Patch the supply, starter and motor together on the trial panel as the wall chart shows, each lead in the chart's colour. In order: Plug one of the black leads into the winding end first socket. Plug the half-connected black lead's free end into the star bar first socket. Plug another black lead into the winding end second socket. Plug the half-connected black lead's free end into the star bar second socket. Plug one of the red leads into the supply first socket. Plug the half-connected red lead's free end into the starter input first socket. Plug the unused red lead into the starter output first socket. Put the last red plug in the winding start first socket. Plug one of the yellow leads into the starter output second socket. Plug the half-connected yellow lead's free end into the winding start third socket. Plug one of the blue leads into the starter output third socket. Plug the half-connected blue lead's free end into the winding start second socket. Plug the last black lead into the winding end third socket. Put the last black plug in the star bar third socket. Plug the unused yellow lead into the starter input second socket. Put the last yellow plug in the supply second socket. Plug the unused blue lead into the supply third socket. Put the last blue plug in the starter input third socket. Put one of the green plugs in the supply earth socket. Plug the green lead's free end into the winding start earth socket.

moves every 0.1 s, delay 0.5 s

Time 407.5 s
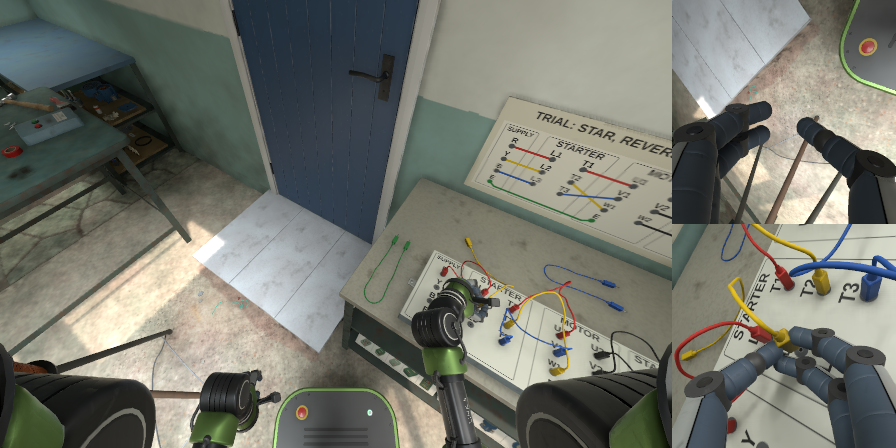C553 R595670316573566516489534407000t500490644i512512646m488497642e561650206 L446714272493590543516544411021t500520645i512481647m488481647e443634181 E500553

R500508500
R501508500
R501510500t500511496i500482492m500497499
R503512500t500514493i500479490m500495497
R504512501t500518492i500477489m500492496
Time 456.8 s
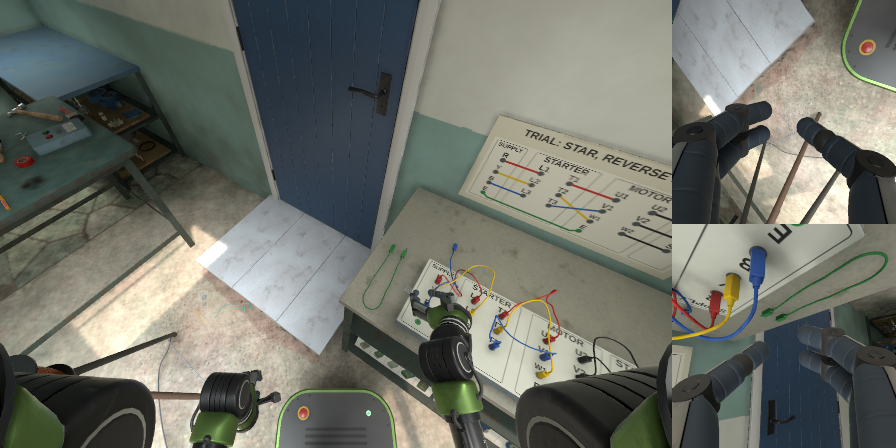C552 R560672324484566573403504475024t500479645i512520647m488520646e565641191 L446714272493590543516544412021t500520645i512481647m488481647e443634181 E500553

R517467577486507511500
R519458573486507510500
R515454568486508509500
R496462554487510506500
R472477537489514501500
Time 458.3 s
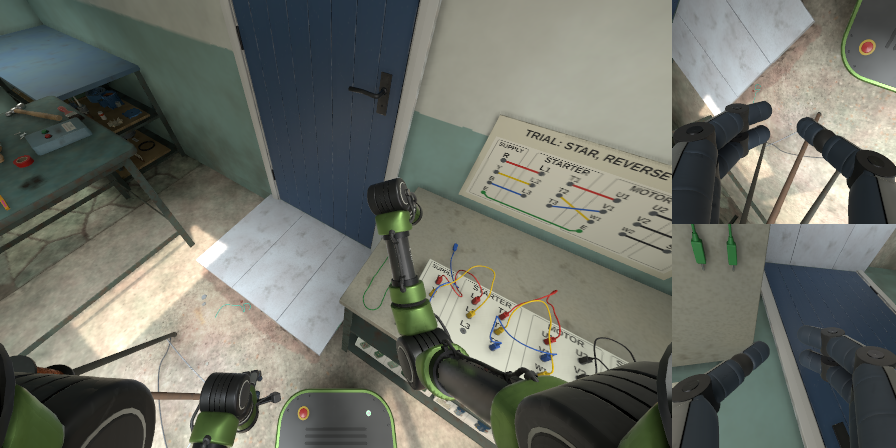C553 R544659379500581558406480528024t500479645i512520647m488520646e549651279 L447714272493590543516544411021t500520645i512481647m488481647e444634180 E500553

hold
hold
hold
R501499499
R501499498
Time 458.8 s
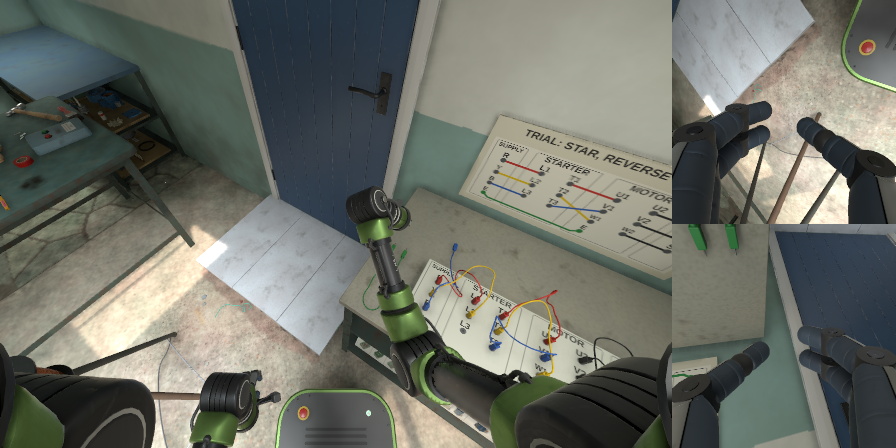C553 R543658379514575564408485537024t500479645i512520647m488520646e545652277 L446714272493590543516544411021t500520645i512481647m488481647e443634180 E500553

hold
hold
R501500499
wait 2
B500497496
B498490483
B496479465
R504499499500500501500 B494470448
B493463437
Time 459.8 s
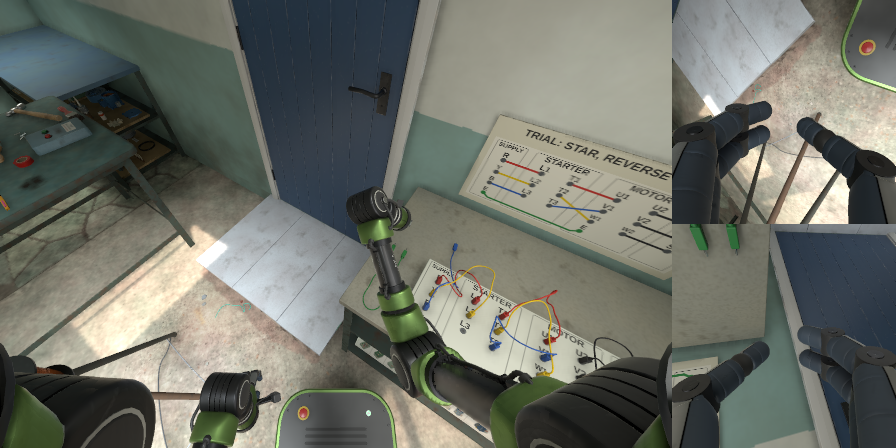C553 R543658379514575564408485537024t500479645i512520647m488520646e545652276 L446714272493590543516544411021t500520645i512481647m488481647e443634180 E500553

B492460433
B492461435
R498499498 B493467443
B495476457
B497486475
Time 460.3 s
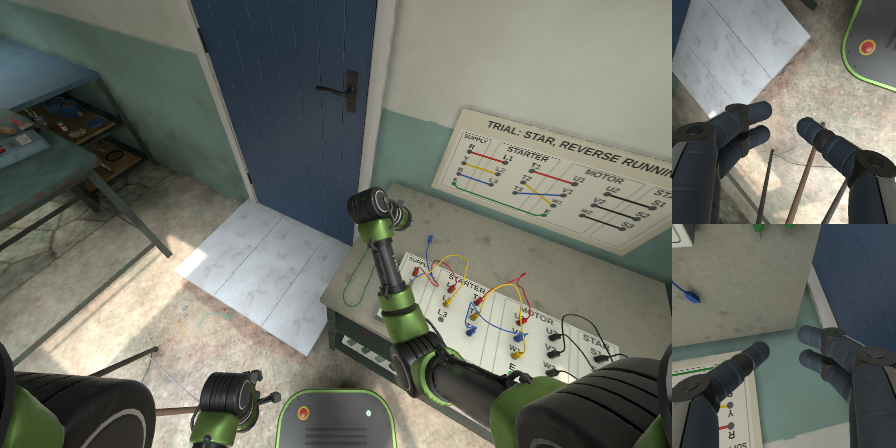C553 R544658379514575564408486537024t500479645i512520647m488520646e544652277 L447714272493590543516544411021t500520645i512481647m488481647e443634179 E500553

hold
hold
hold
hold
hold
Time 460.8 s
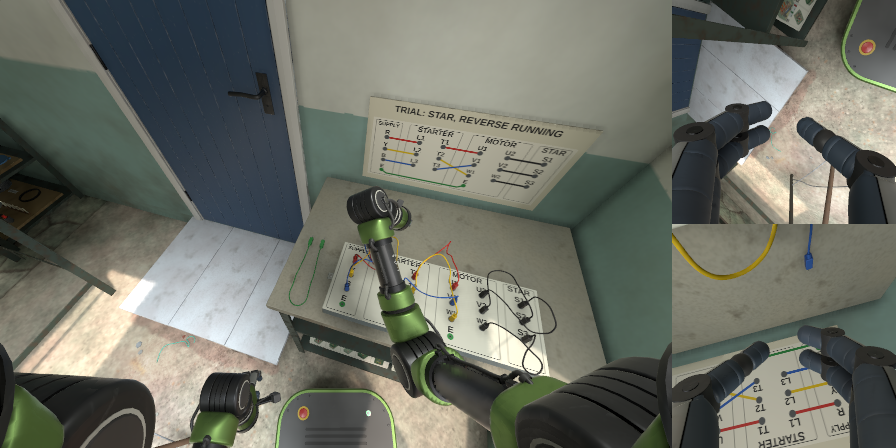C553 R542659379513575564408484536024t500479645i512520647m488520646e544652277 L445714272493590543516544411021t500520645i512481647m488481647e442634181 E500553

hold
R500502509497498503500
R496507519495496505500
R487519525494499507500
R477532525494503509500
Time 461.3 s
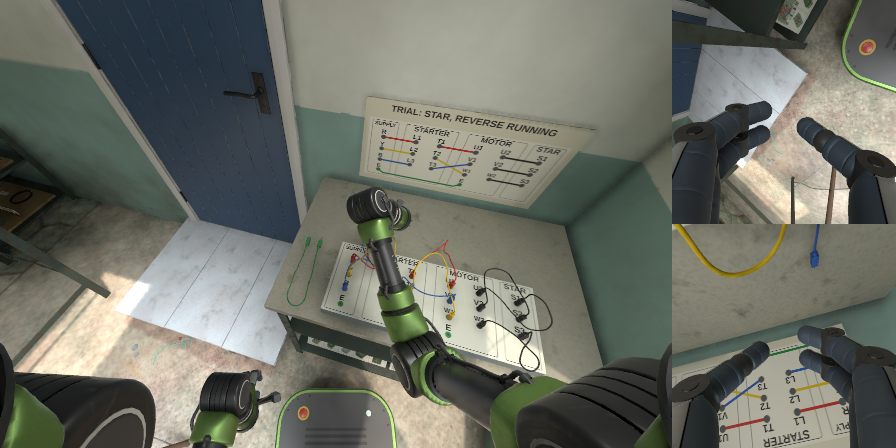C553 R543658379513575564408485537024t500479645i512520647m488520646e546652276 L447714272493590543516544411021t500520645i512481647m488481647e444634180 E500553

R468544526496510509500
R464550529498514509500
R469553526499514506500
R478552521499512504500
R488545514499509502500
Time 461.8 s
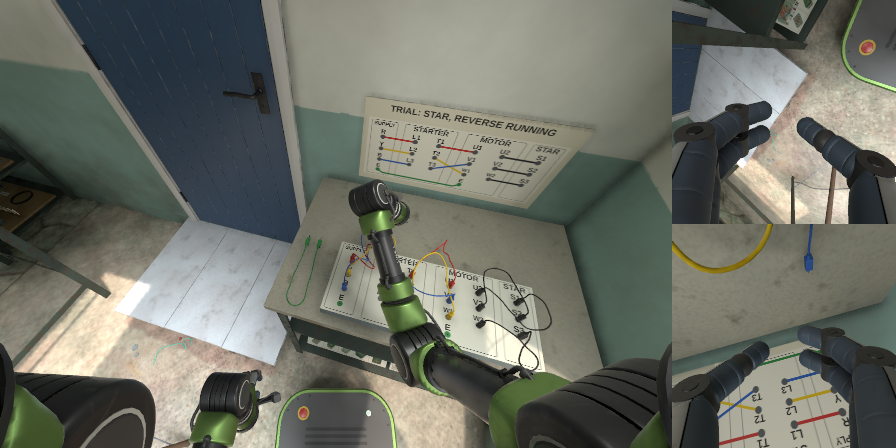C553 R541662384508579561408482536024t500479645i512520647m488520646e545650281 L446714272493590543516544411021t500520645i512481647m488481647e443634180 E500553

R495536510499506501500
R499523505
R500512502500502500500
hold
hold
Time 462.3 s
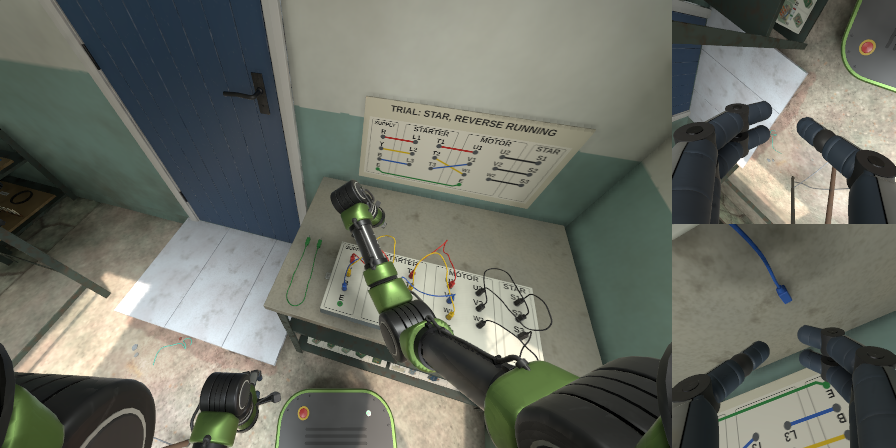C553 R530681394511582557417476550024t500479645i512520647m488520646e540644290 L446714272493590543516544411021t500520645i512481647m488481647e444634180 E500553

hold
hold
R500506505501500501500
R500514510
R500520514501500502500
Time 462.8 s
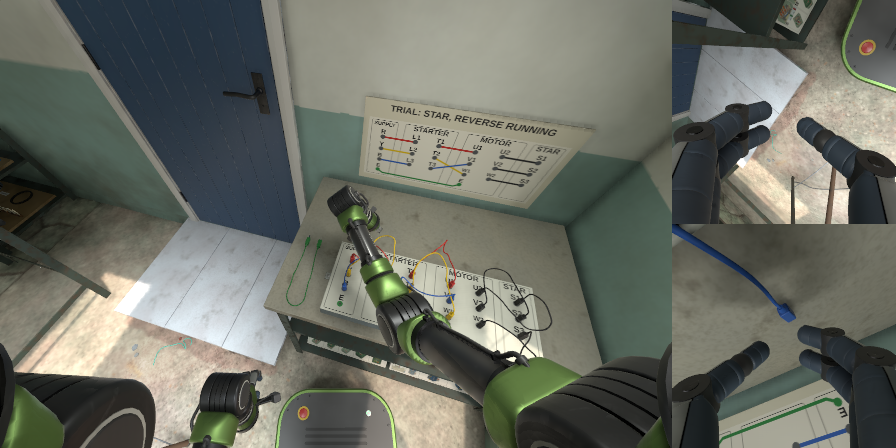C553 R529689396513582556419476554024t500479645i512520647m488520646e538642294 L446714272493590543516544411021t500520645i512481647m488481647e443634180 E500553

R501522515501500502500
R501522513
R501521510501500501500
R501518507
R501514504
hold
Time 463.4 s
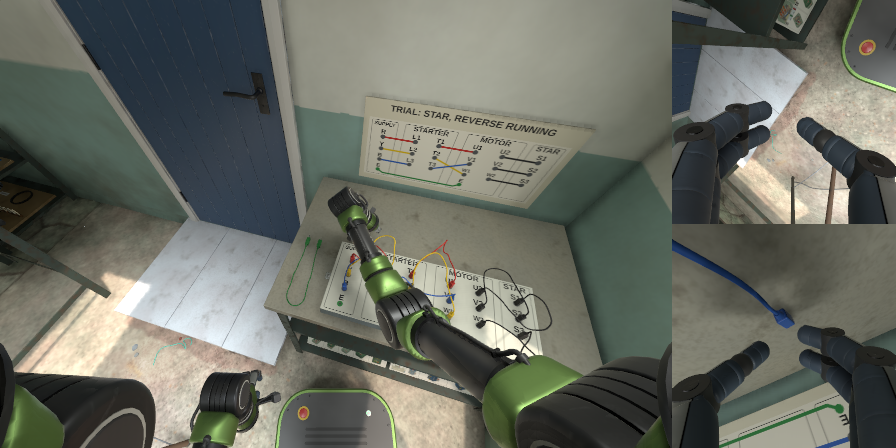C553 R529693399512582556420475554024t500479645i512520647m488520646e538641296 L446714272493590543516544411021t500520645i512481647m488481647e443634180 E500553

hold
hold
Rt500504500i500496500m500496500
R500500499i500495500m500495500
Rt500505500i500495500
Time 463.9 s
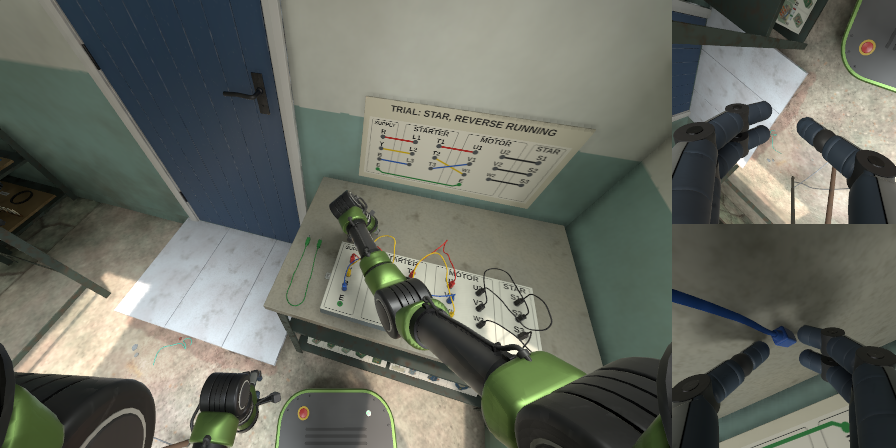C553 R529701403512581557420474554024t500479645i512520647m488520646e537638300 L446714272493590543516544411021t500520645i512481647m488481647e443634180 E500553

Rt500505500i500495500m500495500
Rt500505500i500495500m500495500
Rt500505500i500495500m500495500
Rt500505500i500494500m500495500
Rt500499500i500499500m500495500
Rt500499500m500495500
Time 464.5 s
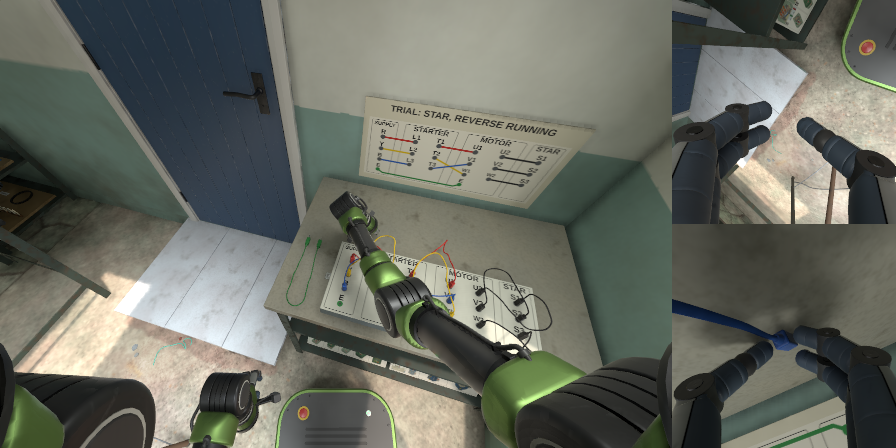C553 R529701403512581557420474554016t500483645i512516647m488516646e537637300 L446714272493590543516544411021t500520645i512481647m488481647e443634180 E500553

Rm500495500
Rt500508497i500493497m500496498
Rt500520491i500483493m500488494
Rt500530482i500475487m500480488
R501500499t500530481i500471485m500479488
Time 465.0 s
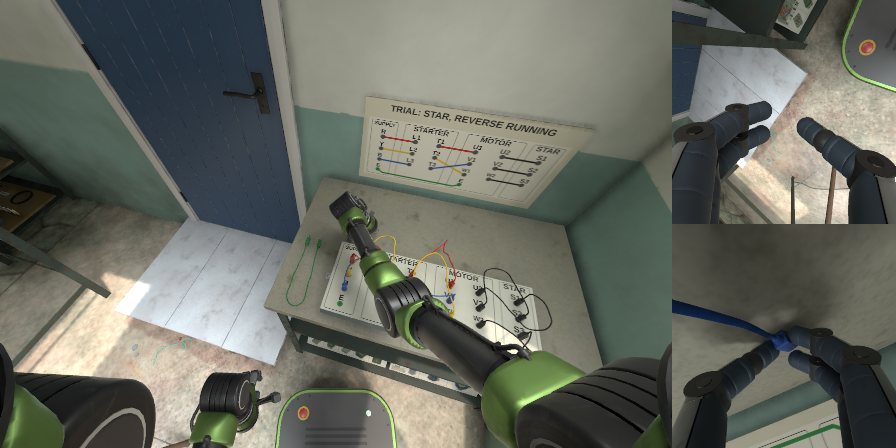C553 R529701403512581557420474554006t500487646i512512648m488510647e537637300 L446714272493590543516544411021t500520645i512481647m488481647e443634180 E500553

Rt500524485i500471485m500486492
Rt500517492i500473487m500493496
Rt500510496i500477490m500497499
R500500499t500507498i500480491m500499500
Rm500499500
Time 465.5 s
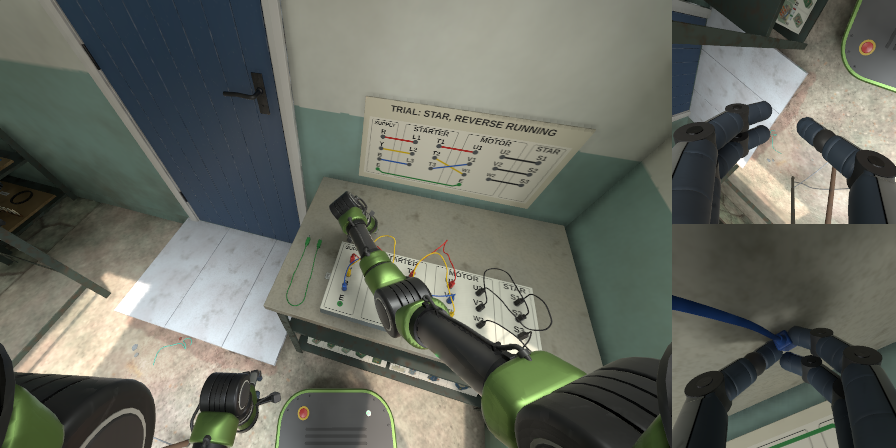C553 R529701403512581557420473554000t500492644i512512647m488500643e537637300 L446714272493590543516544411021t500520645i512481647m488481647e443634180 E500553

Rt500509496m500499499
hold
Rt500513494i500479490m500496498
Rt500516492i500476488m500494496
Rt500518491i500475488m500492496
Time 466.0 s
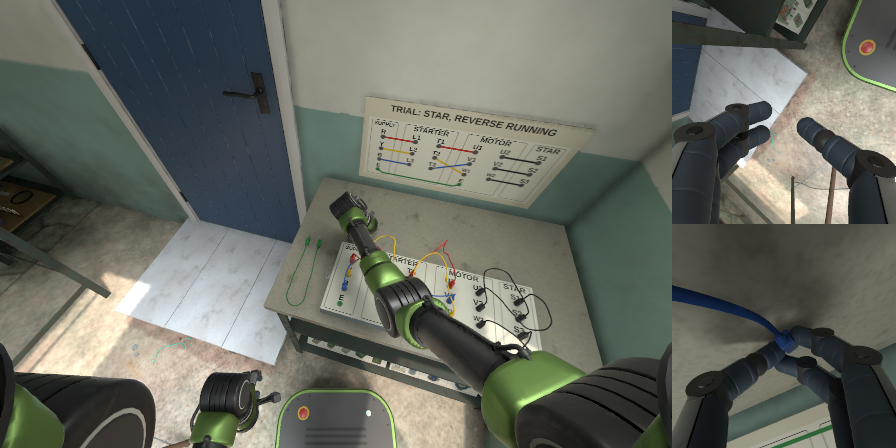C553 R529702403512581557420474554000t500492644i512513648m488498643e537637300 L446714272493590543516544411021t500520645i512481647m488481647e443634180 E500553

Rt500515493m500494497
Rt500509496i500480491m500499499
hold
R501499500500500501500m500499499
R501494499500502506500
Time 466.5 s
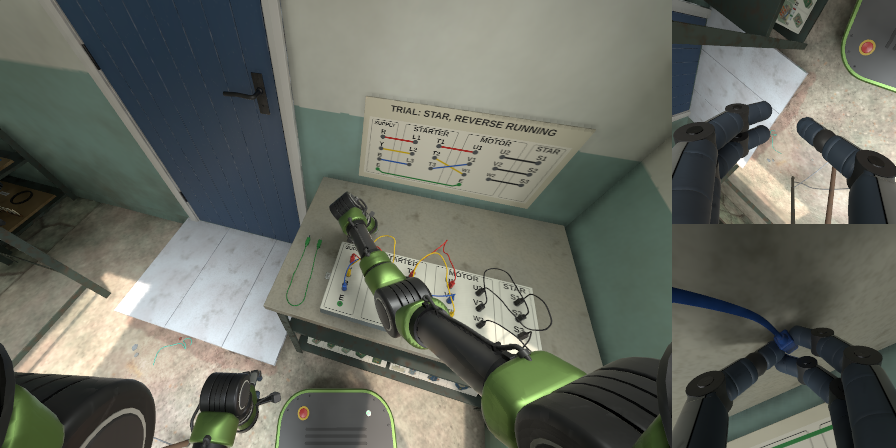C553 R529702403512581557420474554000t500492644i512513648m488498642e537637300 L446714272493590543516544411021t500520645i512481647m488481647e443634180 E500553

R502487497499505513500
R502478494498508522500
R501470491497509531500
R498464486497508539500t500511496i500478490m500497499
R496458482498507545500t500514493i500476488m500494497
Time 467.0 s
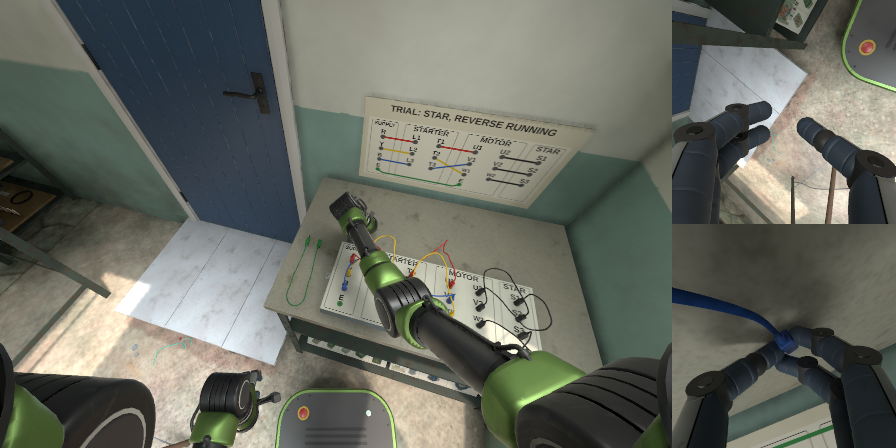C553 R529702403512581557420473554000t500492644i512513648m488499642e537637300 L446714272493590543516544411021t500520645i512481647m488481647e443634180 E500553

R496454476498505548500t500517491i500473486m500492496
R497451473499504550500t500521489i500471485m500490495
R501446469500504551500t500523487i500469482m500489493
R505441466501505551500t500525485i500467481m500487492
R508436459503510549500i500466480
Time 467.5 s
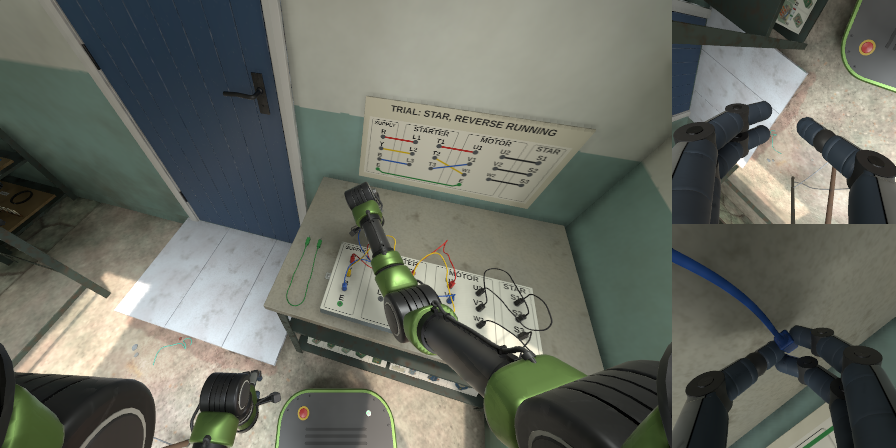C553 R529694401493583555436454561000t500492644i512513648m488499642e543641297 L446714272493590543516544411021t500520645i512481647m488481647e444634180 E500553

R507436453506515545500
R498446445508524540500
R488458439509531535500
R482471434507537533500
R482480431505540531500
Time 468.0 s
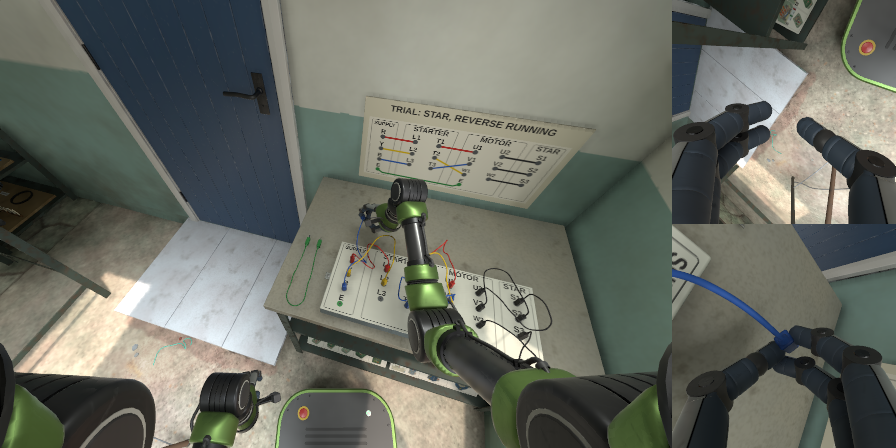C553 R527676391448565556480427566000t500493643i512513648m488496641e555648288 L446714272493590543516544411021t500520645i512481647m488481647e443634180 E500553

R491487429501540532500
R501493429498539533500
R512500433493537534500
R519507440489535535500
R523515451483531536500
